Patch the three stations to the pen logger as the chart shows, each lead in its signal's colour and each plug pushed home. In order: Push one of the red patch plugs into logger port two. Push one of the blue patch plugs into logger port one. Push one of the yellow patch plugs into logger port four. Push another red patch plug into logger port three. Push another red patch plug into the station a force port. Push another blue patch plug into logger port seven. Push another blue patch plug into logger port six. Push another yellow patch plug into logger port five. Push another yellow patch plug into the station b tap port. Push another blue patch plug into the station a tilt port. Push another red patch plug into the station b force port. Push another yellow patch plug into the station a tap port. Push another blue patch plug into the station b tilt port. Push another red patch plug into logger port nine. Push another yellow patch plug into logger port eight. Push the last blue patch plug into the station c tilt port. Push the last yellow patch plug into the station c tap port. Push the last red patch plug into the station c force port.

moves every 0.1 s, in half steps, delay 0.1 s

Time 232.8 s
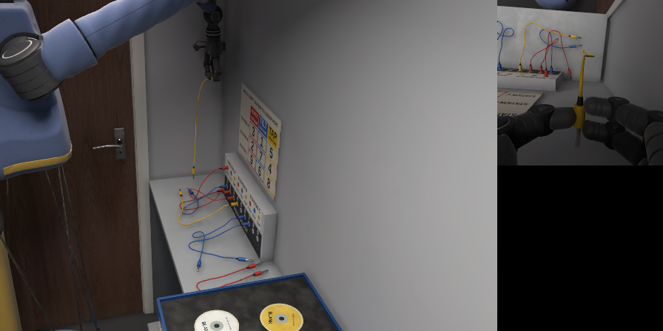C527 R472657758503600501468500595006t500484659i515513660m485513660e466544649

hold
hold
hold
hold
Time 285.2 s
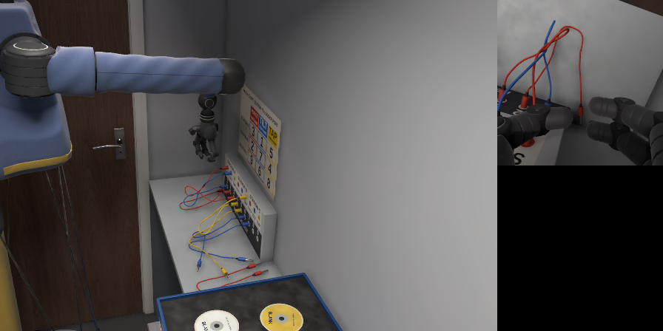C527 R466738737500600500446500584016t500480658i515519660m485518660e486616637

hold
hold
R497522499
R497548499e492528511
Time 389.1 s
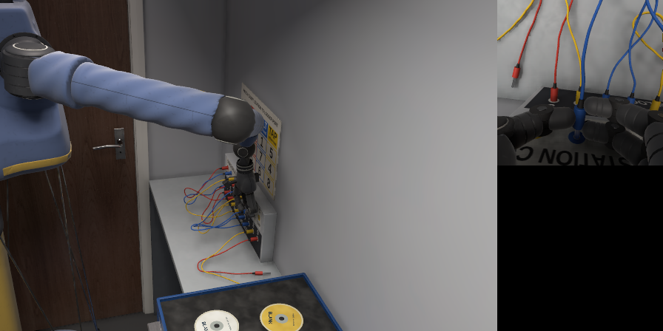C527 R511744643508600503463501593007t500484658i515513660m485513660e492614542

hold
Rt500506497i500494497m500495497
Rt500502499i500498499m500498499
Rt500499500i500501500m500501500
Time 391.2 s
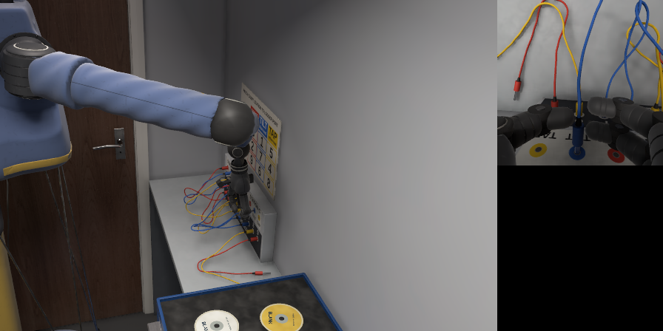C527 R505744641507600502469501595010t500483658i515516660m485516660e492615540

Rt500503500i500495500m500495500
Rt500503500i500495500m500501500
Rt500499500i500495500m500501500
Ri500495500
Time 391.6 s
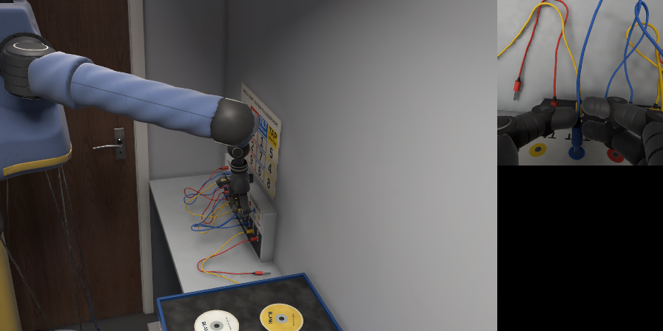C527 R505744641507600502469501595004t500486659i515510660m485514661e492615540

Ri500495500
Ri500495500
Rt500502499i500499499m500498499
Rt500504498i500499498m500496498
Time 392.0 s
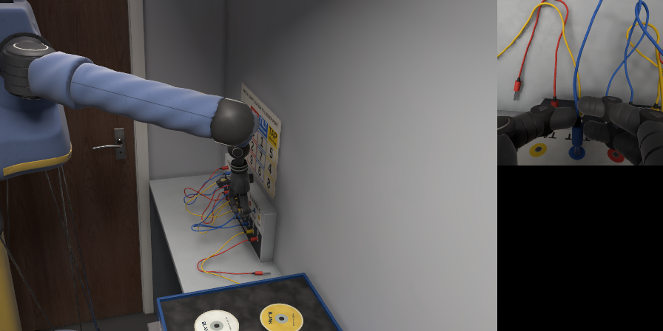C527 R505744641507600502469501595003t500485658i515505661m485514660e492615540

R500496500i500499498
R506496503
R512496505
R515496506
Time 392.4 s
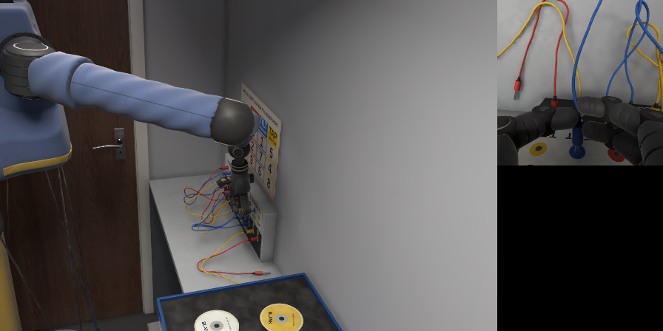C527 R506744641507600502468501595000t500487657i515506660m485513660e492615541

R515496506500502500500
R517498506t500502500
R523498508
R524496507
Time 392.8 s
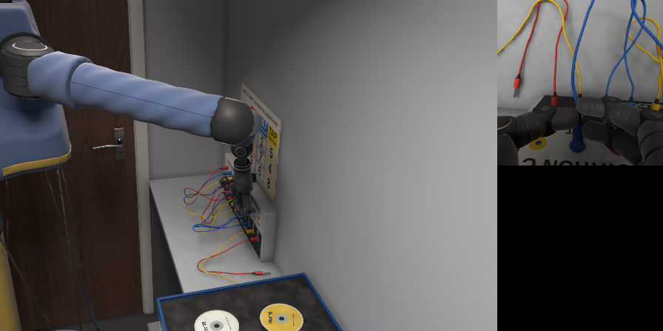C527 R508744642506600501469501595000t500487657i515506659m485513659e492615542

R520498507
hold
R506498503
R501498502e500496496
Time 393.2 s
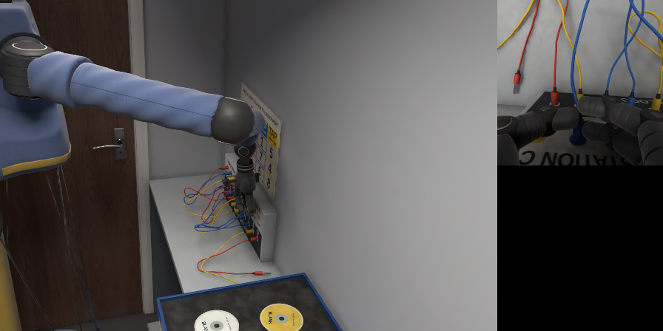C527 R510744642506600501469501595000t500487657i515506660m485513659e492615543

R497498499e500494496
R492498498
R490498499t500501500i500500499m500498500
R492498498t500497500i500506500m500502500
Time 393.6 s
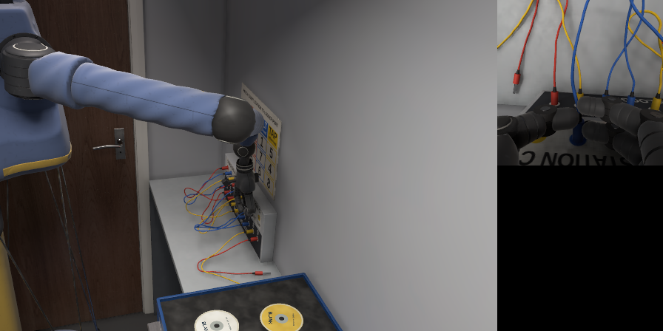C527 R509744642507600502469501595000t500487658i515506660m485513660e493614542

Rt500492501i500512500m500506500
Rt500491501i500513501m500507500
Rm500506501
hold
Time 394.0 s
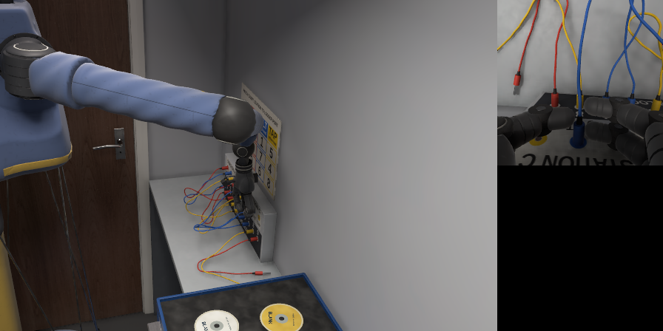C527 R509744642507600502469501595016t500480659i515518660m485519660e492614542

Rm500501500
hold
hold
hold
R490476499
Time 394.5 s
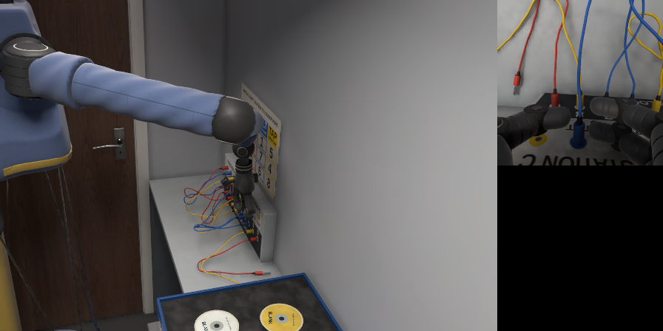C527 R509744642507600501469501595020t500478659i515520660m485520660e492614542

R484458493
R486456471499500503500
R492466445498504505500
R502480417500518504500
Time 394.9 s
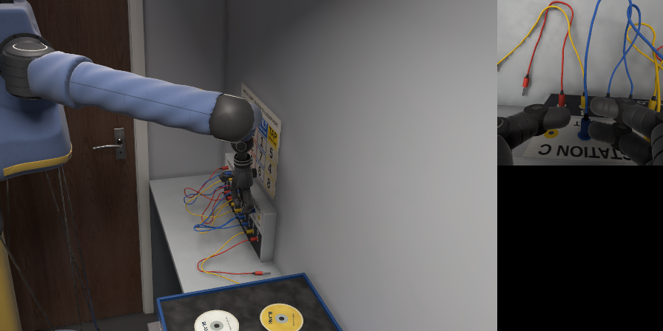C527 R507736635505600501470501596020t500478659i515520660m485520660e490610534

R510496398499536503500e466496414
R516518393500548500500e463502417
R522534394499554498500e463512425
R521552402499550498500
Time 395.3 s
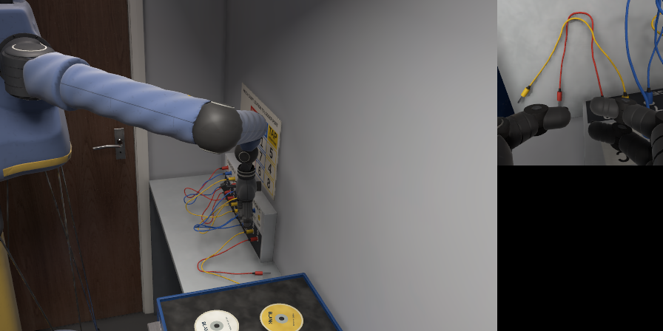C527 R512741609505600500508500600020t500478659i515520660m485520660e482611516

R521566410499544498500
R521578418499540498500
R522578424498536497500
R523572426498530497500e482526476
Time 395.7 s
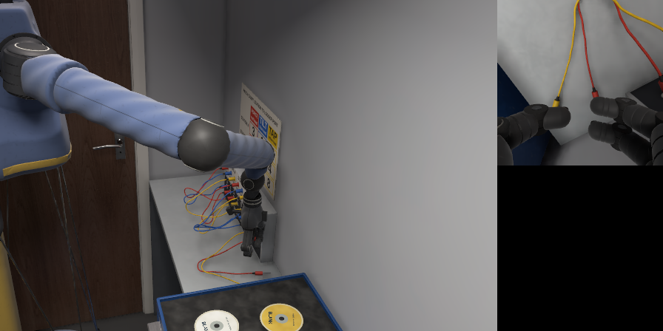C527 R517759591505600497537501593020t500478659i515520660m485520660e477618507

R523558435501524497500e485520481
R525534450501516497500e491510487
R524516464
R514502483
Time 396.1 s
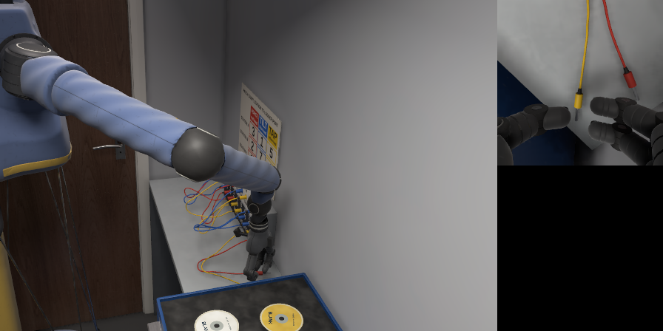C527 R523766581505600497546501589020t500478659i515520660m485520660e474620504

hold
hold
hold
hold
R497498499500502500500
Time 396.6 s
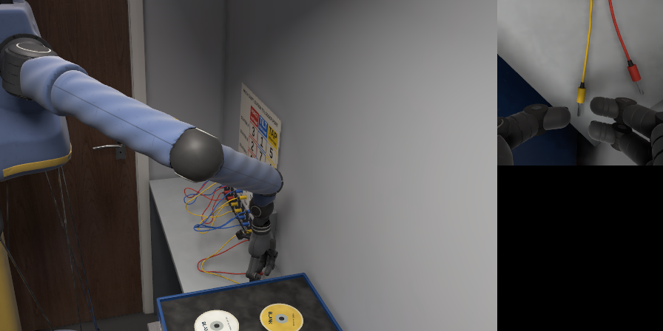C527 R523766581505600497546500589020t500478659i515520660m485520660e474620504

Rt500506500i500494500m500495500
R498496501
Rm500495500
Rt500503500i500496499m500495500
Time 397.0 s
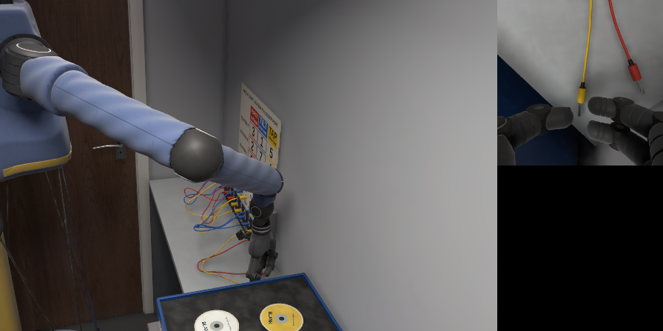C527 R523766581505600497547500588011t500483659i515516661m485517660e474620504

R497496502t500498500i500499499m500500501
Rt500500499i500498499m500499499
Rt500502500i500499500m500498500
Rt500502499i500499500m500498499
Rt500502499i500498499m500497499
Rt500501500i500500501m500499500
Rt500501500i500499500
Rt500502500i500499500m500499500
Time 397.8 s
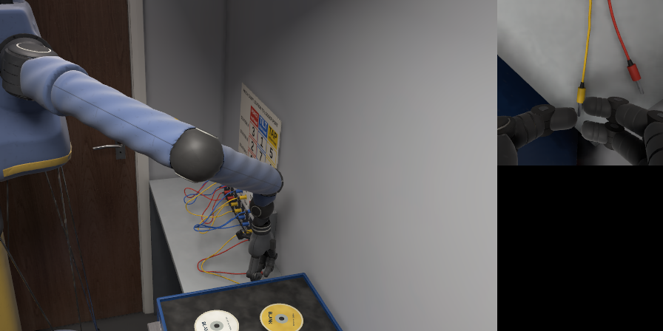C527 R523766581505600497547500588004t500486658i515512660m485512660e474620504

Rt500500501i500501500m500501501
Rt500500501i500501501
Ri500501500
R499504503500502500500
R501518506499506498500
R501534506499506498500
R497546504
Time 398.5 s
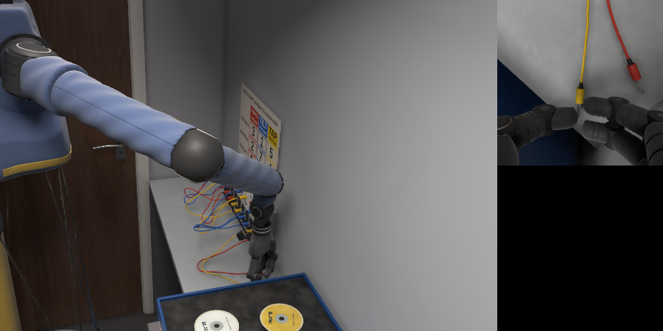C527 R524771582505600496550501587004t500486659i515513660m485513660e475623506

R496544497
R492532490
R493516492t500492500i500508500m500508500
R497504502
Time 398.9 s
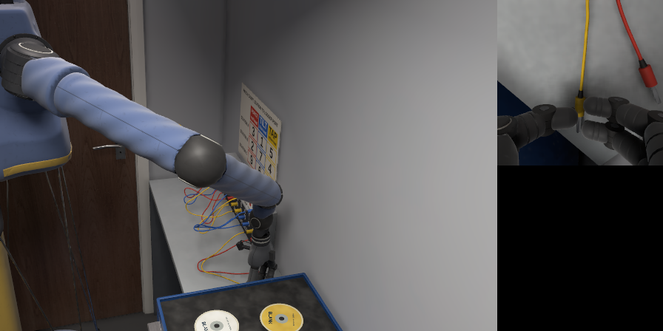C527 R523779581505600496550501587005t500486659i515513660m485513660e475627508

R501498506
hold
R499502503
R497512502
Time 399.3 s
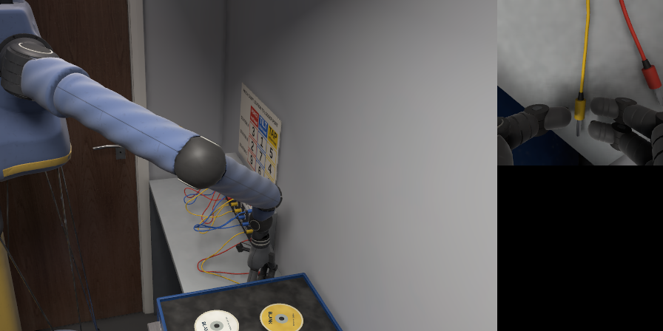C527 R524780581505600496550500587020t500478659i515521660m485520660e476627508

R497518502
R498518501
R498512501e503508510
Re504498507
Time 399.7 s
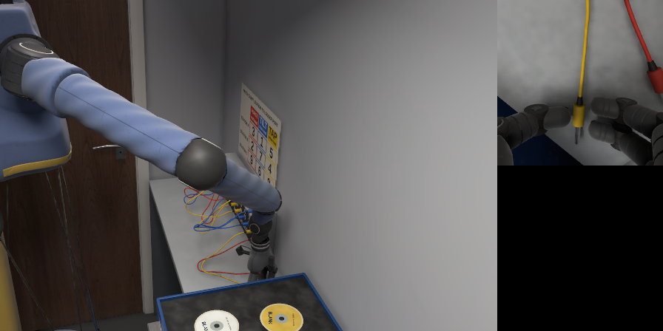C527 R524784582505600497550500587020t500478658i515520659m485521660e476629510

hold
Ri500501502
hold
Rt500506500i500497501m500495499
Rt500505500i500496501
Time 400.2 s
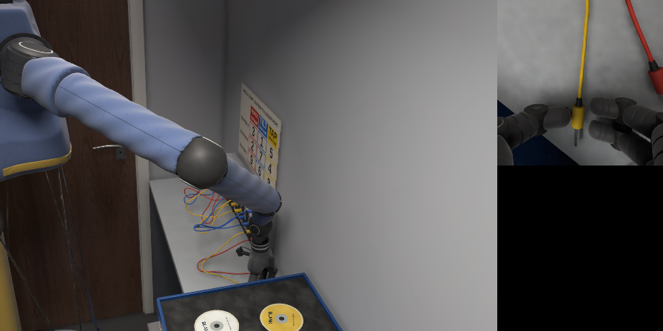C527 R524784582506600497550500587018t500479659i515519659m485520660e477629510

R495498498t500505500m500495500
R495492498t500503500i500496501m500495500
R495490498t500498500i500500501m500495500
R497492499t500500499m500499499
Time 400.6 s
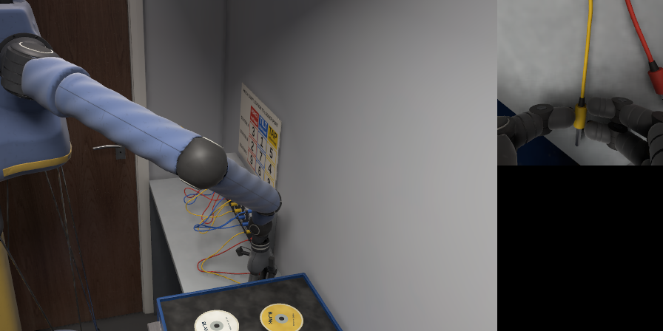C527 R524783582505600497550500587010t500483659i515516660m485515660e476628510

R498494501t500504497i500497498m500498498
Rt500508496i500494497m500495497
Rt500508496i500493497
Rm500493497
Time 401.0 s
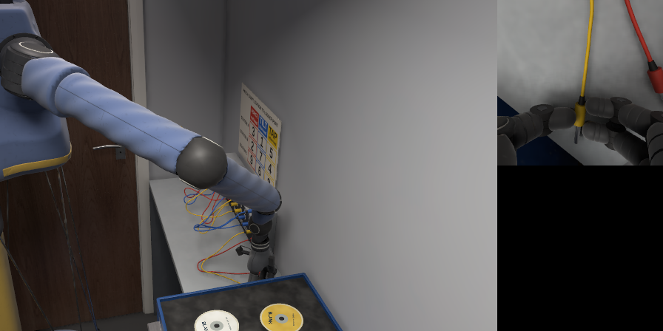C527 R524783582505600497550500587007t500484658i515514659m485514659e476628510

hold
R497492502t500508496
R496476505
R494454510503500501500m500492496
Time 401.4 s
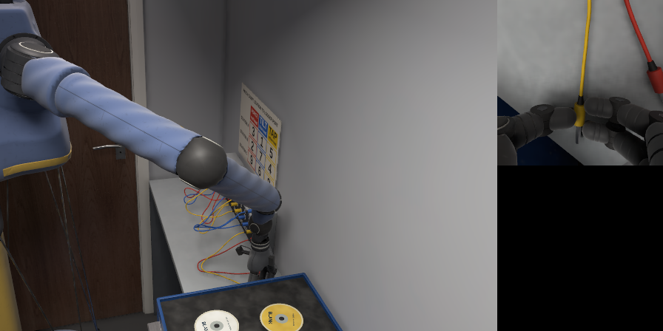C527 R524782582505600496550500587007t500484658i515514659m485514660e476627509

R493438513
R492434514501500502500
R488430525501494502500
R486426533501488502500e503470496
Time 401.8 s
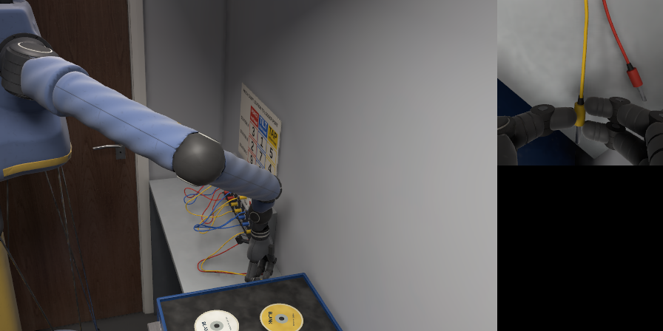C527 R523769584505600498549499587007t500485658i515514659m485514660e475622505

R480426547504476500500e503468498
R474428565506464499500
R465436577508452498500
R463442589510444497500
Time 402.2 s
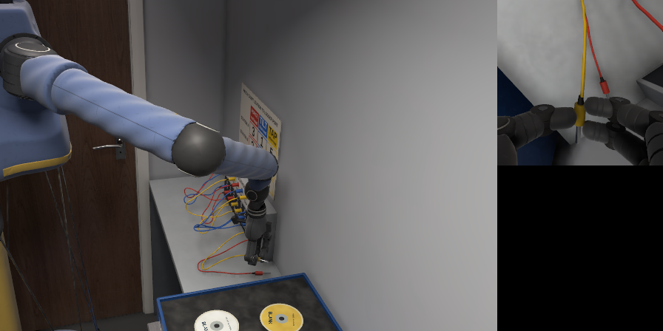C527 R517752598506600504523494597007t500485658i515514659m485514660e475616505

R463444594512440498500e511486517
R463448594512440498500e513486520
R464460588512446500500e515492524
R468478579510456501500e518496529
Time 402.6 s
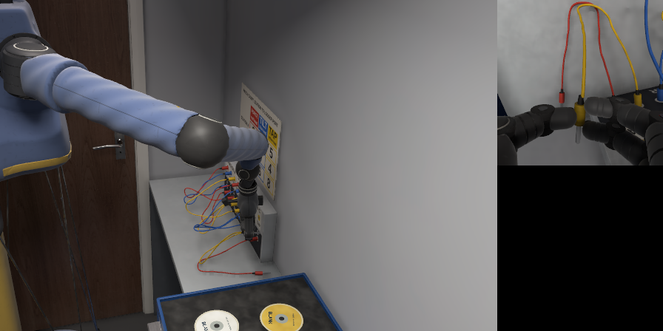C527 R510742616505599514484487598007t500485658i515514659m485514660e478613510

R477500558507474501500
R485516538
R495514519
R504502507
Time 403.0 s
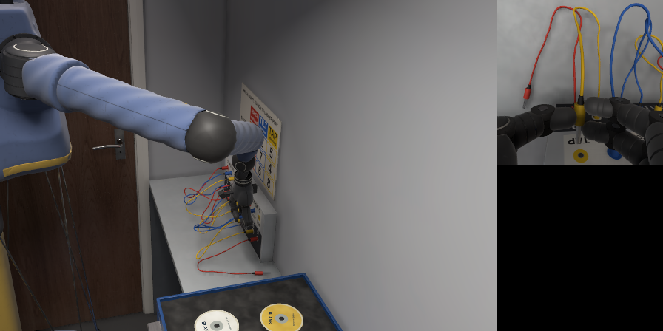C527 R506744627502598518469483593007t500485658i515514659m485514660e482614515

R505496504
R502496503i500495499
R499496503
hold
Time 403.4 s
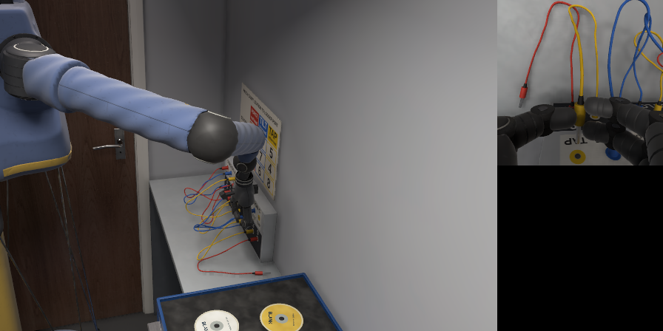C527 R507744628502598519469483593007t500485658i515514660m485514660e482614516

hold
hold
R509494504499498503500
R518492508499496503500
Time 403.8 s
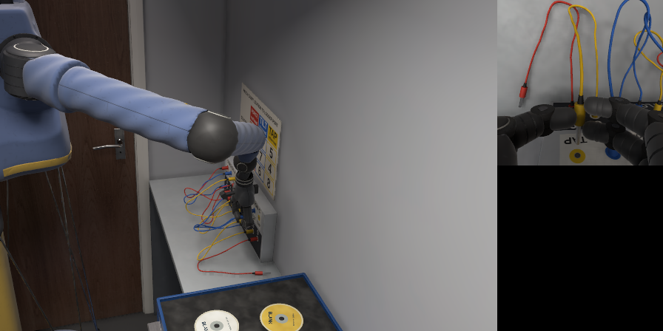C527 R508743628501598519468483593007t500485658i515513660m485514660e482614516

R521494509499498503500
R516496507
R515496506
R513496507
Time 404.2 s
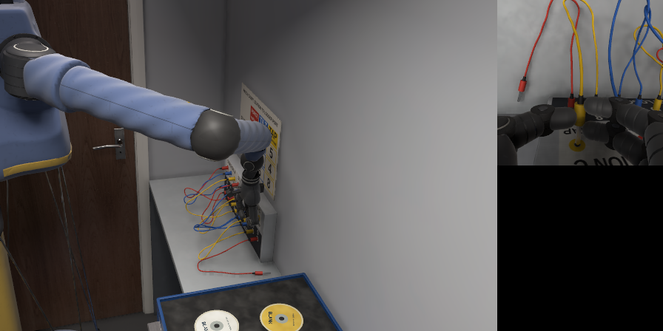C527 R512743630499598518468482593007t500485658i515513660m485514660e484614519

R513496507
R513496507
R509496504
hold
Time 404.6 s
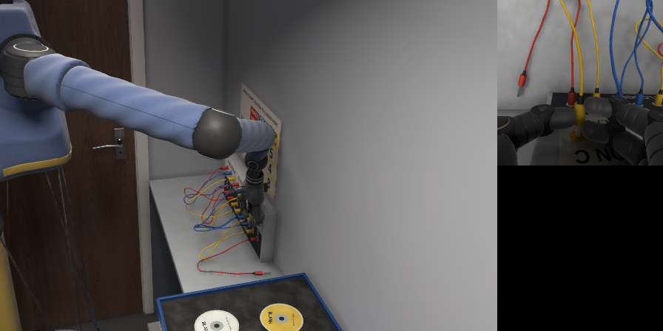C527 R515743631499598518468482593006t500485658i515513660m485513660e484614521

R501496502
hold
Rt500506496i500497498m500494496
Rt500502499i500499500m500498499
Rt500499500i500501500m500501500
Rt500498500i500502500m500502500
Rt500496500i500504500m500504500
